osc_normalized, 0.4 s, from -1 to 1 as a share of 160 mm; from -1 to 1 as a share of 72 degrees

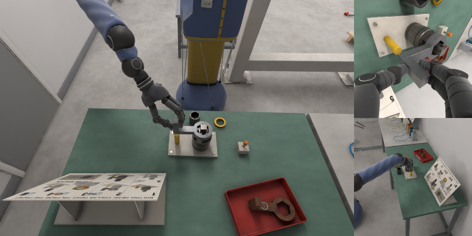R 950 -187 1024, 41 56 -72, -4 80 60, 24, tips 0 -21 175, 15 20 178, -15 30 178. Base. Camera 1331 -135 1634, -56 -6 -83, -7 100 -2

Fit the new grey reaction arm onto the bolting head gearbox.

[0.000, 0.002, -0.074, -0.004, -0.001, -0.004, 0.89, 0.000, 0.000, 0.000, 0.000, 0.000, 0.000, 0.000, 0.000, 0.000, 0.000, 0.000, 0.000]
